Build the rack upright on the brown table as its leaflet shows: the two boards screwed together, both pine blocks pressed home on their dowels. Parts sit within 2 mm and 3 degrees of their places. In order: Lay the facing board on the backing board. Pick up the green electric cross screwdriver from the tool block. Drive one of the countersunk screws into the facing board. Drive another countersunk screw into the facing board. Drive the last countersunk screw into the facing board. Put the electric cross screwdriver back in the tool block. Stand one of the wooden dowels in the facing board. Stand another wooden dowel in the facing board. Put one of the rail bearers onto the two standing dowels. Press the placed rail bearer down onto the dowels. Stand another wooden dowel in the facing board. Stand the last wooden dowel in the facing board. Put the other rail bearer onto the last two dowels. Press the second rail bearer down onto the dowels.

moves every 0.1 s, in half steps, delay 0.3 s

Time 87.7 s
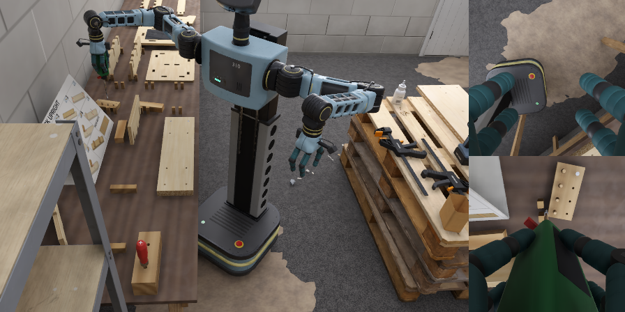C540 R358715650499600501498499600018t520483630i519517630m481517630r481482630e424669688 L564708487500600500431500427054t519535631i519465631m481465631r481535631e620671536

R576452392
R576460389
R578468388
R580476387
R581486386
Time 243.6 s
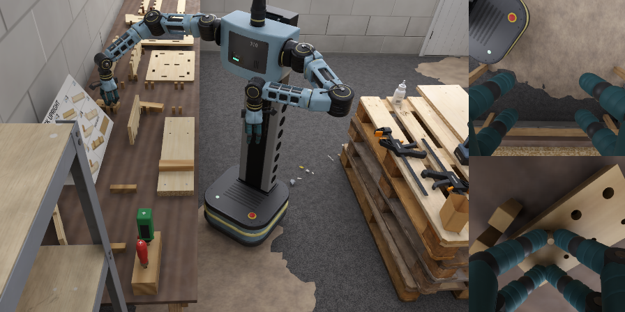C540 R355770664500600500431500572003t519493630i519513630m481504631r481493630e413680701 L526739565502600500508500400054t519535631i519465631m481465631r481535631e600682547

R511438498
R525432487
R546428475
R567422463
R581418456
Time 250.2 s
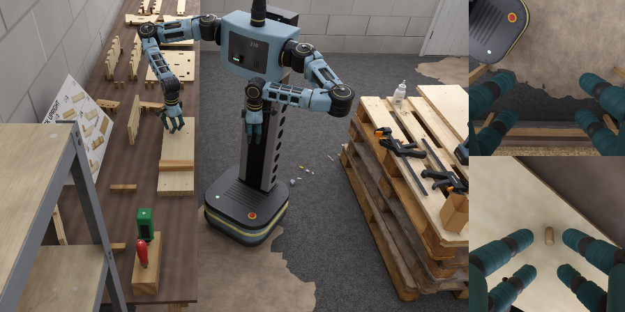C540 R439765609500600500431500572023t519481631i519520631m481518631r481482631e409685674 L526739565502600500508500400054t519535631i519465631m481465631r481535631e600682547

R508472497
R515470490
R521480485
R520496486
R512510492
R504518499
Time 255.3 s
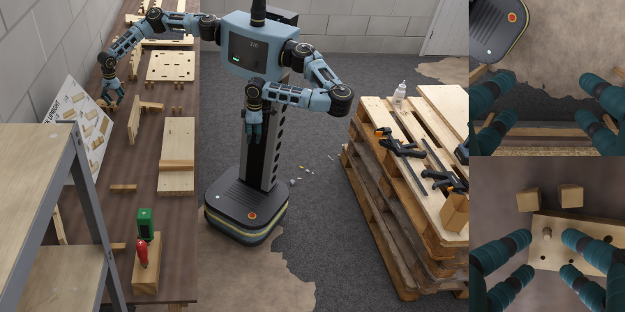C540 R359769664500600500400500502024t519480631i519520631m481520631r481480631e414679704 L526738565502600500508500400054t519535631i519465631m481465631r481535631e600682547

Rt500505500i500495500m500495500r500504500
hold
Rt500505500i500495500m500495500r500504500
Rt500505500i500495500m500495500r500504500
Rt500505500i500495500m500495500r500504500
Rt500505500i500495500m500495500r500504500
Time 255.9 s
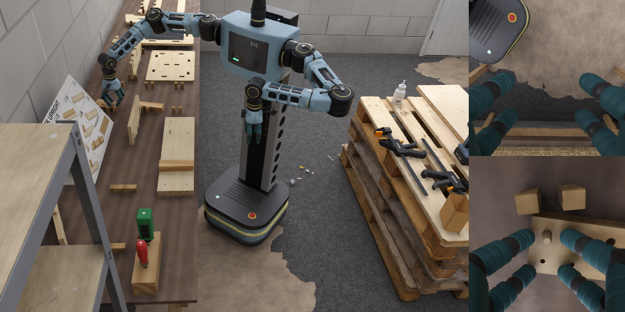C540 R359769664500600500400500502017t519484631i519517631m481516631r481483631e414679704 L526739565502600500508500400054t519535631i519465631m481465631r481535631e600682547

Rt500505500i500494500m500495500r500504500
Rt500505500i500494500m500495500r500504500
Rt499500500i500499500m500495500r500504500
Rt500499500m500496500r500504500
Rm500497500r500504500
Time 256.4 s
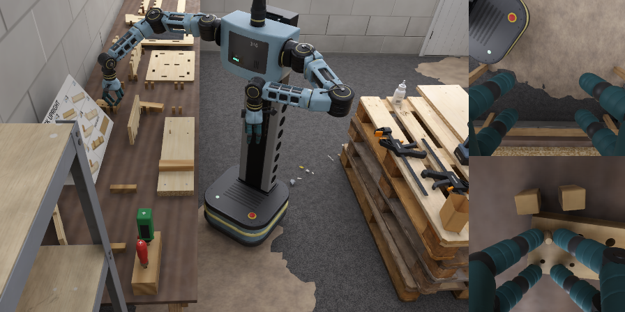C540 R359769664500600500400500502005t519491631i519512632m481509631r481489631e414679704 L526739565502600500508500400054t519535631i519465631m481465631r481535631e600682547

Rr500505500
Rt500504498i500494498m500495498r500504498
Rt500507497i500489496m500491496r500508496
R501500502t500509496i500487494m500488493r500510494
Rt500508497i500488495m500489494
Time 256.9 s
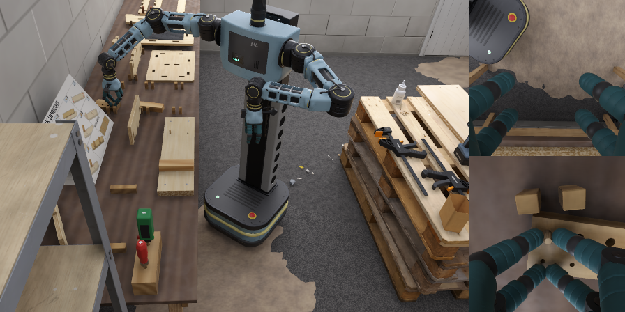C540 R359769664500600500400500502006t519490631i519512632m481506632r481492632e414679704 L526739565502600500508500400054t519535631i519465631m481465631r481535631e600682547

hold
Rt500505498i500492497m500493497r500506497
R503488501t500503499i500495498m500496498r500503499
R503468501
R508450502500502500500
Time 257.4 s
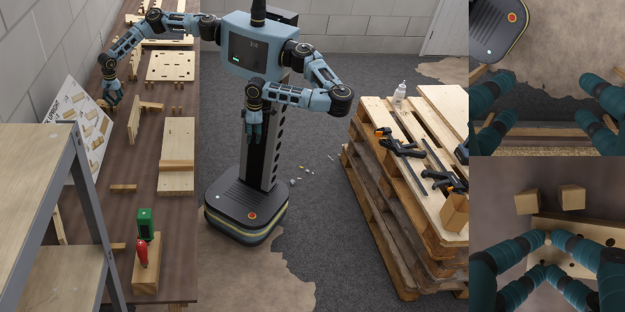C540 R359769664500600500400500501003t519492631i519511631m481504630r481493630e414679704 L526739565502600500508500400054t519535631i519465631m481465631r481535631e600682547

R519440504500504500500
R547446511500508500500t500504499i500493498m500494498r500506498
R580458518500514500500t500505498i500492497m500493497r500507497
R611470523500520500500t500506498i500491497m500492497r500508497
R627474526499526498500t500506497i500489496m500491496r500509496e563490585 Le500500500
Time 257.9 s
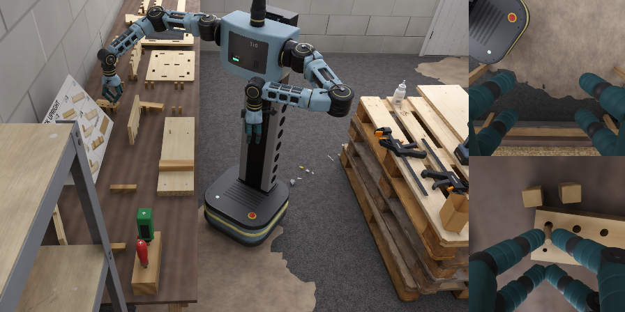C540 R360761665500600500400500503004t519491631i519511631m481505630r481492631e417676710 L526739565502600500508500400054t519535631i519465631m481465631r481535631e600682547

R637476522499528498500t500507497i500488495m500490495r500510496
R639480511501528497500r500510495
R639484494501528497500
R634490473501530497500m500490495
R626496450499530496500e503504505
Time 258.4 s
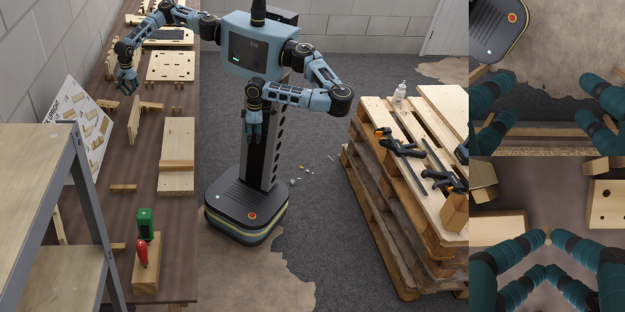C540 R387755669498600500402499521003t519492631i519511631m481504631r481493631e430673728 L526738565502600500508500400054t519535631i519465631m481465631r481535631e600682547

R614502426499530496500
R605506408501528497500
R596510400499528498500
R594512396499528498500
R594512396499528498500
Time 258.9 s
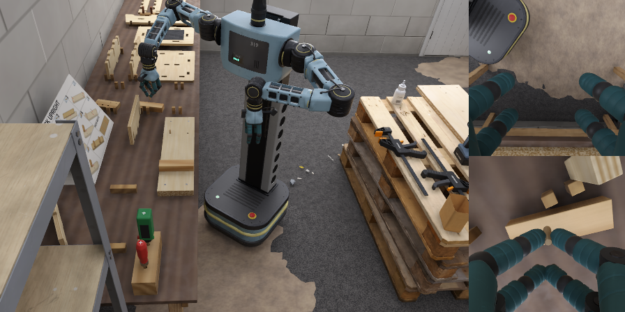C540 R411754660499600500408499540003t519492631i519511631m481504631r481493630e430674728 L526739565502600500508500400054t519535631i519465631m481465631r481535631e600682547

R596512400499528498500
R598510403499526498500
R602510405497526499500e449522363
R605510408497526499500e461520355
R605512413497526499500
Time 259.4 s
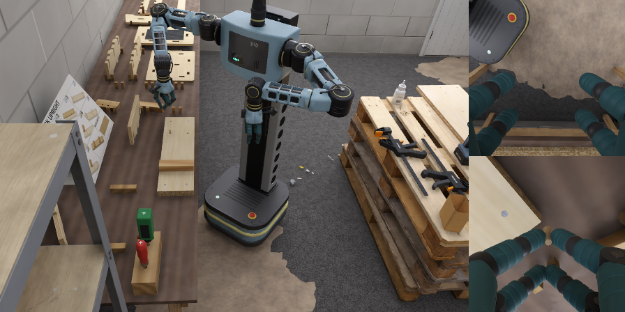C540 R431756637499600501419499558003t519492631i519511631m481504631r481493630e414678705 L526739565502600500508500400054t519535631i519465631m481465631r481535631e600682547

R604512418499524498500
R593510431499522498500
R573506444499518498500
R548504464
R525502483499506498500
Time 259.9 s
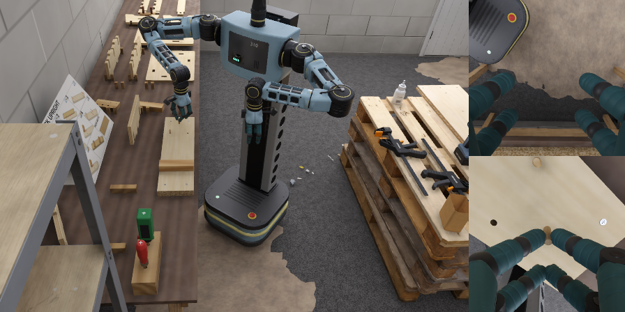C540 R452759618499600501431499572003t519492631i519511631m481504631r481493630e409683674 L526739565502600500508500400054t519535631i519465631m481465631r481535631e600682547

Rt500505498i501491496m500493497r500506497
Rt500503499i501494498m500496498r500504499
Ri501494498
Ri501494498
R499502498i501494498
